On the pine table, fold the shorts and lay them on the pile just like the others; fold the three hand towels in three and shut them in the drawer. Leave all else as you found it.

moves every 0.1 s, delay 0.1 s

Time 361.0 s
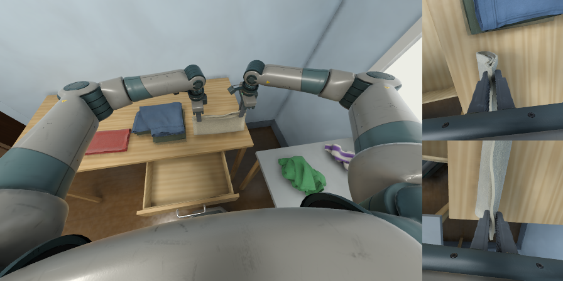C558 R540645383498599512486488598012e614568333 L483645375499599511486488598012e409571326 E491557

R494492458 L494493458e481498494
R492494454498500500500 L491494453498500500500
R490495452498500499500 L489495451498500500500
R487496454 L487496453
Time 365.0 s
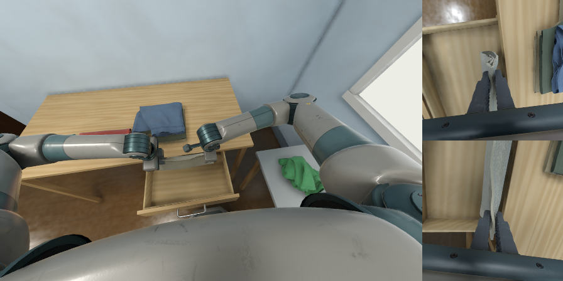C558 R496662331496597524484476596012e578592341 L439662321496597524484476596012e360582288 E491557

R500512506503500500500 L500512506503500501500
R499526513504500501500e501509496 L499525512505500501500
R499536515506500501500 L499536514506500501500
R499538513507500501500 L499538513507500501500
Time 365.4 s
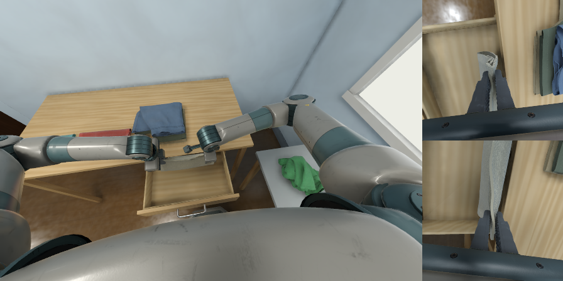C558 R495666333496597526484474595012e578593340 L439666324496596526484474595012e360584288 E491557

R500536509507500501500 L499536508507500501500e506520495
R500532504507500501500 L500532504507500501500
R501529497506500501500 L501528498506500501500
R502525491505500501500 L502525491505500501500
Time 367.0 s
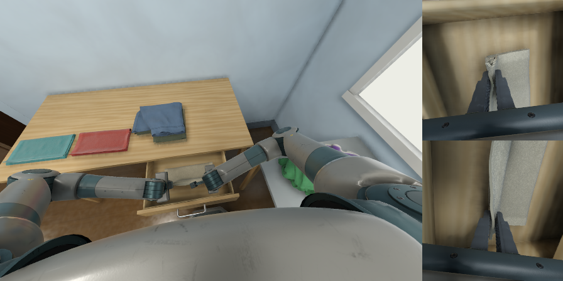C558 R498703312495595532485468593012e577619324 L441703303495595532484468593012e366609275 E491557

R502513487495500500500 L502513487495500499500
R502510490495500500500 L502510490495500499500
R502507493 L501507493
hold
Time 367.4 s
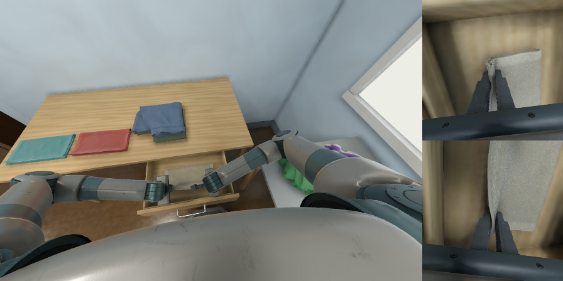C558 R498707309495596527484472595012e577621322 L442707299496596527484473595012e367611274 E491557

hold
hold
hold
hold
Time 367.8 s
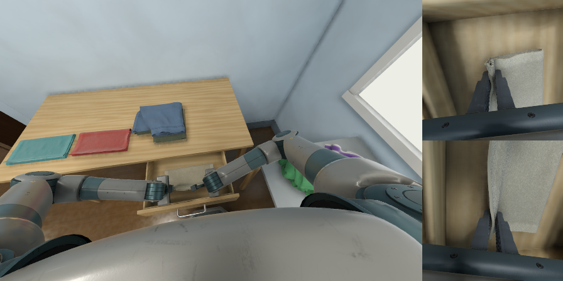C558 R499708308495596526484473595012e577622322 L442708299496596526484474595012e367611274 E491557

hold
R501500498499500499510 L500500498499500500510
R502499497498500499516 L501500496498500500516
R501498495 L501498494
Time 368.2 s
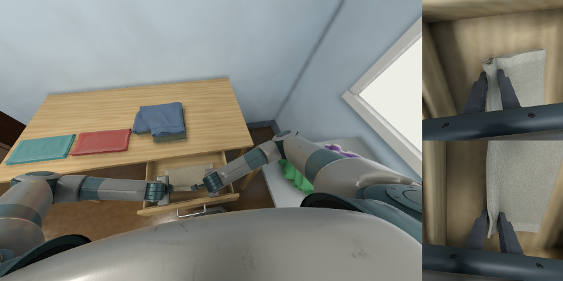C558 R499708308496597526484474595028e577622322 L442708299496597526484474595028e367611274 E491557

R501497493498500500500 L502497493498500500500
R502496489494500499500e500495505 L502496489494500499500
R502496486490500499497 L502496486490500498497
R503496483485500498508 L503496483486500498508
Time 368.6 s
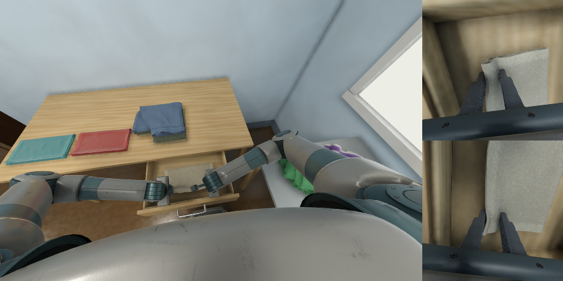C558 R499708306497597522484478596028e577621322 L442708296497597522484478596028e367611274 E491557

R503497480483500497500 L503497480483500498500
R503497479481500497500 L503497479481500497500
R504495479482500497500 L504494479481500497500
R503485484485500498500 L503485483485500498500
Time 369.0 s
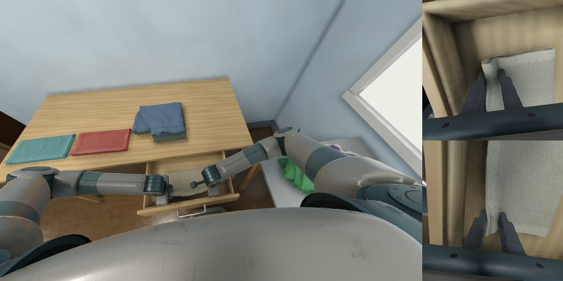C558 R500707300500600504484496599026e578619324 L443707290499600504484496599026e366608277 E491557

R502474489490500499503 L502473489490500498500e495482512
R500464495 L501464495495500499503
R500460500499500500500 L500459500498500500505
R500458503 L500458504500500500500
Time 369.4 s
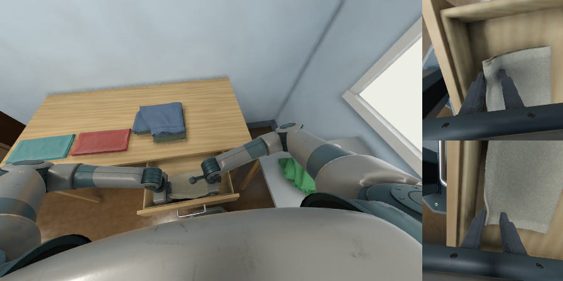C558 R500699297501600494484506598029e579616326 L444699287501600494484506598031e365603280 E491557

R500457506501500500505 L500457507501500500503
R499457509 L499458509
R499459511501500500504e497475517 L499459511501500501504
R499460515502500500500e497474517 L498460514501500501500
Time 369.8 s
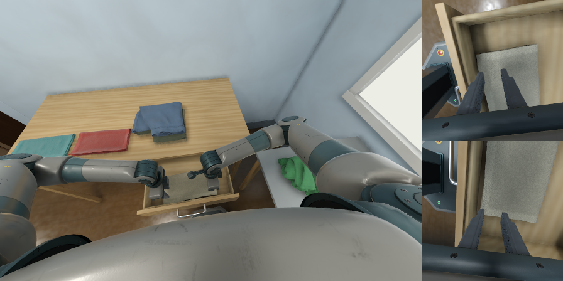C558 R500686299500600494484506599038e579610330 L443686289502600495484506598038e362597282 E491557

R498461518502500500504 L498461518502500501504
R498462523503500500500 L497463523503500501500
R497464528503500500504 L497463527503500501504
R496465533503500500500 L496464533503500501500
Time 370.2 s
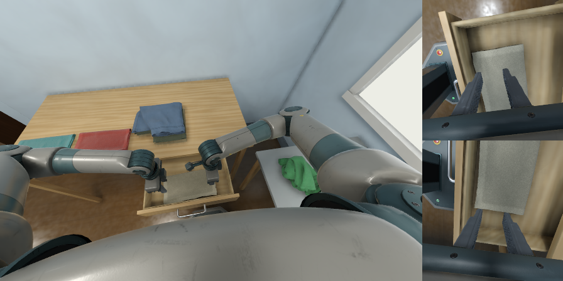C558 R499674305500600497484503599046e578603336 L442674295501600497483503599046e360590285 E491557

R496467534503500500500 L496467534503500500500
R497476526 L497476526
L499486515
R500494505
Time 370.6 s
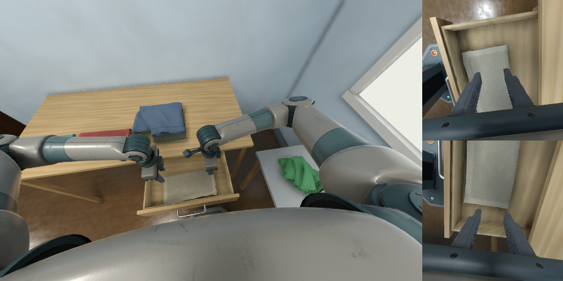C558 R498665314500600500484501599046e578594340 L441665305501600499483501599046e359583288 E491557

hold
hold
hold
hold
B500506500
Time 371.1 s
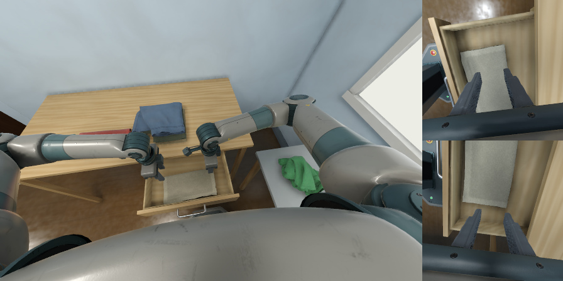C558 R498664315500600500484500599046e578593340 L441664306501600500483500599046e359582288 E491557

B500516500
B500528500
B500539500
B500549501
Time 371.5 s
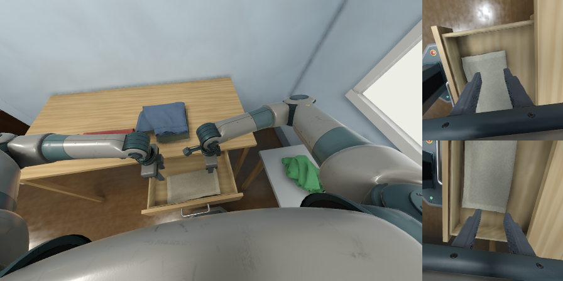C558 R497664315500600500484500599046e579593340 L440664306500600500483500599046e360582289 E491557

B500556501
B500562501
B500566500
B500567500
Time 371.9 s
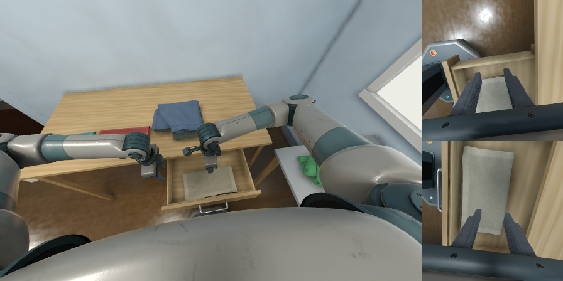C558 R498664315500600500484500599046e582593341 L441664306500600500483500599046e363582289 E491557

B500567500
B500565501
B500561501
B500554501
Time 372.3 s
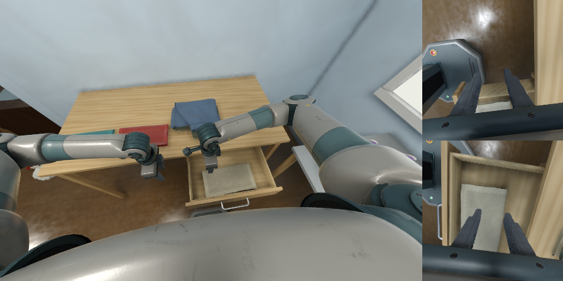C558 R498664315501600500484500599046e582593341 L441664306501600500483500599046e363582289 E491557

B500546500
B500537500
B500526500
B500515500
